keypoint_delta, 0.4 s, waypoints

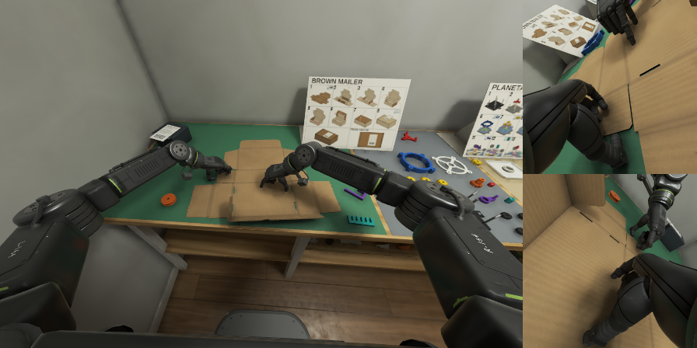R 43 514 411, -1 100 1, -98 -2 19, 58, tips 12 -10 102, 12 84 105, 5 37 63, -8 34 56, -17 33 50. L -163 525 472, 12 99 6, -91 14 -38, 25, tips 13 -13 90, 13 -65 92, 5 -37 62, -9 -33 56, -18 -32 50. Base. Head 2 47. Camera 526, 0 73 68, 100 0 0

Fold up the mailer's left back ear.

R496519501494497499523502494t504503500i503491502r500500500l499500499 L510489504497500496505499499t501500501i500500500m499500500r500500500l500500500 B500500500
